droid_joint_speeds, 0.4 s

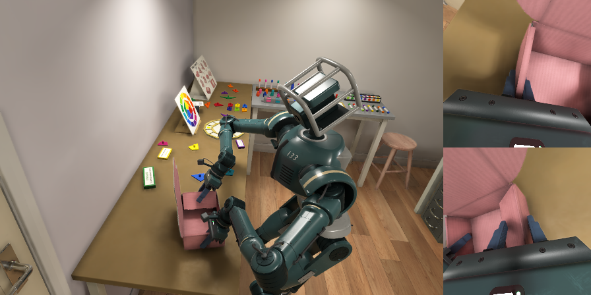R joints 70 44 -89 128 -144 72 -86, 443 -84 67, 58 23 -78, 2 -96 -27, 43. L joints 75 42 -99 125 -143 82 -87, 438 134 27, 53 3 -85, 5 -100 0, 9. Torso joints 307. Base. Camera 494 873 916, -12 -84 -52, -99 11 5

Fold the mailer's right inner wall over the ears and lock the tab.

[0.11, -0.38, -0.24, -0.17, -0.06, 0.61, -0.12, 0.65, 0.00, 0.00, 0.00, 0.00, 0.00, 0.00, 0.00, 0.96, 0.000, 0.000, 0.000, 0.000]
